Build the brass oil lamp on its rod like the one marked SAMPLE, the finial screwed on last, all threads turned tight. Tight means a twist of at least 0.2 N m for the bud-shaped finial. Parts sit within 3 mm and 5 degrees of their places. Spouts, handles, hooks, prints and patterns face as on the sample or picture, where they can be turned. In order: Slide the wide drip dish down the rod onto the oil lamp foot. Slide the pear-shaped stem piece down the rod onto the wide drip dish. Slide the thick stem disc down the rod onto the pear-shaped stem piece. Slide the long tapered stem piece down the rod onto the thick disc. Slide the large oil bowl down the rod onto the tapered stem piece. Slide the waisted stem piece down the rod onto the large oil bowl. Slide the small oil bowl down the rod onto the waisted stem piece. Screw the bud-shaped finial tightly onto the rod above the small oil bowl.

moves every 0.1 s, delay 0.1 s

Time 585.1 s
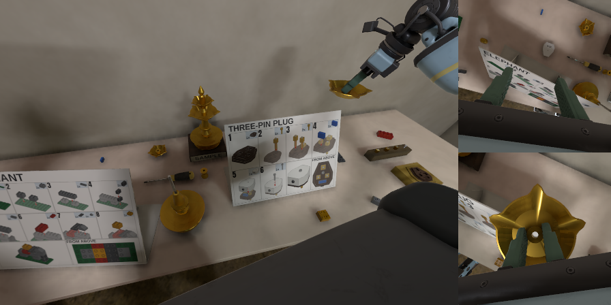C546 R593567382469591526565500576023e621550299 L370547316491595530596500529064e368538235 E480546

B506538494
B507539493
B507539493
B507539493
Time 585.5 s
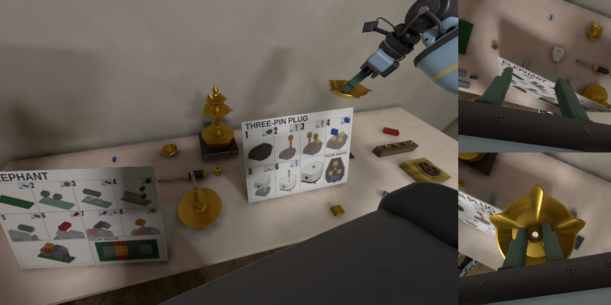C546 R593567382469591526565500576023e621550299 L370547316491595530596500529064e368538236 E480546

B506539494
B506540493
B507540493
B507540493
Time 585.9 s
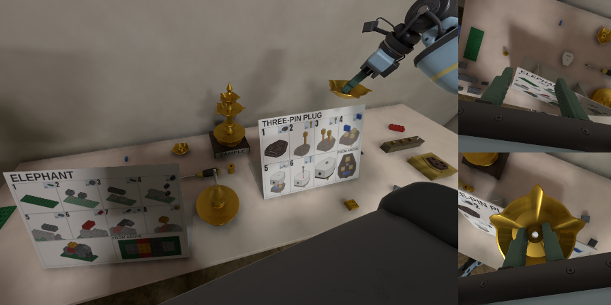C546 R593567382470591526565500576023e621550299 L370547316491595530596500529064e369538236 E480546

B507539494
B506539494
B506539493
B506537493
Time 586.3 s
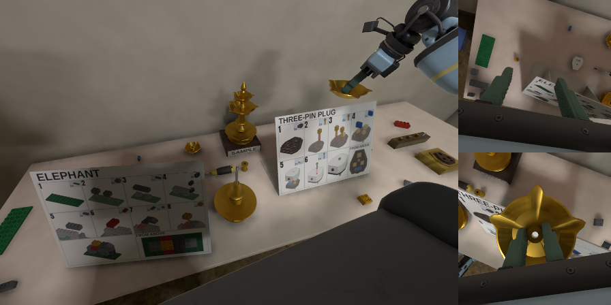C546 R593567382470592526565500576023e621550298 L370547316491595530596500529064e369538235 E480546

B506536494
B506535494
B506534494
B506534494
